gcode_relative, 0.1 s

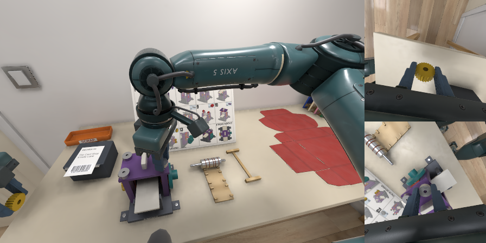R 334 7 1041, 0 1 -100, -93 38 0, 24. L 333 384 951, 1 0 -100, 100 5 1, 37. Base. Head -8 35. Camera 117 -12 1305, 81 -11 -57, -14 -99 0

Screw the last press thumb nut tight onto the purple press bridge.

T1 G91 G1 X0.5 Y0.0 Z-2.6 A0.0 B0.0 C0.0 S0.0
T2 G91 G1 X0.0 Y0.0 Z0.0 A0.0 B0.0 C0.0 S0.3
